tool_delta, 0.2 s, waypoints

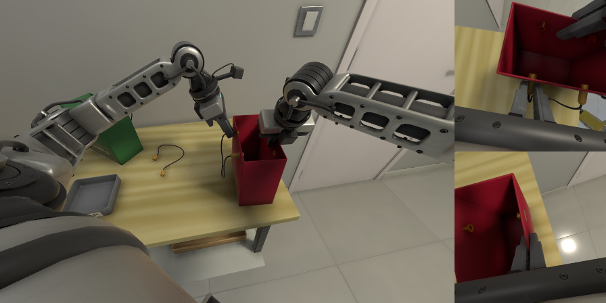R 124 315 371, -4 91 41, 100 1 9, 3. L 6 303 402, 42 91 4, 8 1 -100, 11. Base. Head 33 44. Camera 474, 0 69 73, 100 0 0

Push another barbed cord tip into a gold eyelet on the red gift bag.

R500502501499500501497 L499500499500499500489 B500500500 E500500
